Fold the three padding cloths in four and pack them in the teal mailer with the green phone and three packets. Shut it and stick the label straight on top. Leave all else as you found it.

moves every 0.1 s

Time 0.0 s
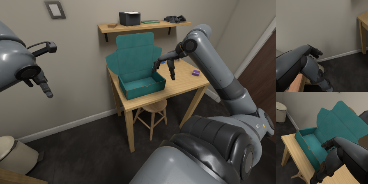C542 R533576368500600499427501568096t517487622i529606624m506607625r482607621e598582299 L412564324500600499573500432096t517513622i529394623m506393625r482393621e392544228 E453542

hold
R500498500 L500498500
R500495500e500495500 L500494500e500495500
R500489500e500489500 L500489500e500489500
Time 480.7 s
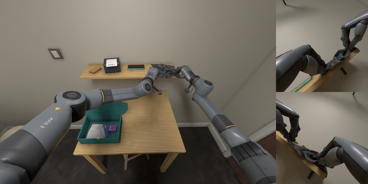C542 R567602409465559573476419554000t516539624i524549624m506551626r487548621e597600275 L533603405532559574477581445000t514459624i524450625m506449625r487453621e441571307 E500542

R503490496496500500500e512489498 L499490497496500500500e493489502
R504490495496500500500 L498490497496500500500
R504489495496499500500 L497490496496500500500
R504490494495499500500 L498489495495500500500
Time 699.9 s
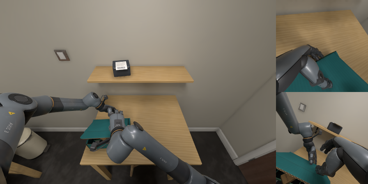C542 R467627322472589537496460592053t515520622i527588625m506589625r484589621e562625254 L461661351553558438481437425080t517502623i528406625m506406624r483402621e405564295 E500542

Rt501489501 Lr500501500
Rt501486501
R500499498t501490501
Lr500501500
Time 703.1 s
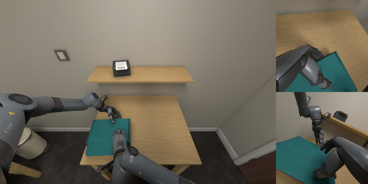C542 R467657311472589537496460592068t517505624i527588625m506589625r484589621e569627244 L461661351553558438481437425083t517503623i528404625m506403625r483403621e405565296 E500542

R500513499501500500500
R500509499
R500505499
R500503500
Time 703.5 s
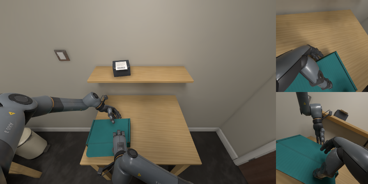C542 R467660311472588538496459591067t517506624i527588625m506589625r484589621e569627243 L461661351553558438481437425083t517503623i528404625m506403625r483403621e405565296 E500542

Rt499497499 Lr500501500
hold
Rt499496499
R501503500503501500500
R501504499506501500500e499501491 Lr500501500
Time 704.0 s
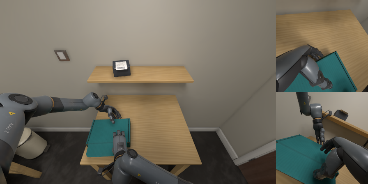C542 R467660311472588538496459591067t517505623i527588625m506589625r484589621e569627243 L461661351553558438481437425083t517503623i528404625m506403625r483403621e405565296 E500542

R501506499507501500500
R501508499507501500500
R501510501507500500500t499496500
R501510502507500499500
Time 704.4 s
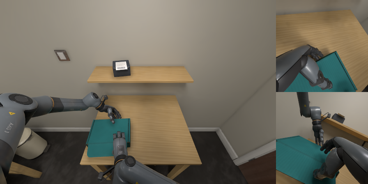C542 R467662311472583547497450586067t517506623i527588625m506589625r484589621e569628240 L461661351553558438481437425083t517503623i528404625m506403625r483403621e405565296 E500542

R501509503507500499500t499496501
R500509503507500500500
R501509503507500500500t499495500
R501509504507500500500
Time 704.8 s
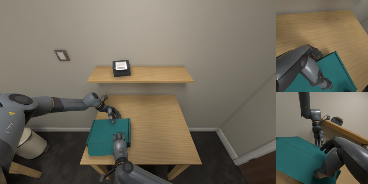C542 R467664312472579555497442581068t517505624i527588625m506589625r484589621e568628239 L461661351553558438481437425083t517503623i528404625m506403625r483403621e405565296 E500542

R501509505507501500500 Lr500502500
R500508506507501500500
R500508507508500500500
R501507508508500500500t498500500
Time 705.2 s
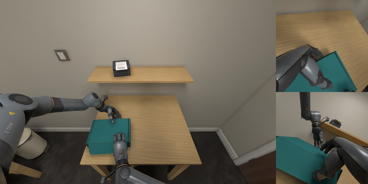C542 R467666313471573562497435576072t517500623i527588625m506589625r484589621e567628240 L461661351553558438481437425083t517503623i528404625m506403625r483403621e405565296 E500542

Rt498503500 Lr500502501
R501504507t498505501 Lm500501500r500503501
Rt498507501
Rt499508501 Lr500504501
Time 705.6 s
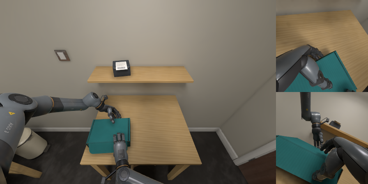C542 R467667313471572563497433574074t517499623i527588625m506589625r484589621e567628240 L461661351553558439481438424084t517503623i528404625m506402625r483402621e405565296 E500542

R502503507t499509501
R502504511504500500500t499510501 Lm500502500r500505501
R501504514t499511501
R501504515505500499500t499512501
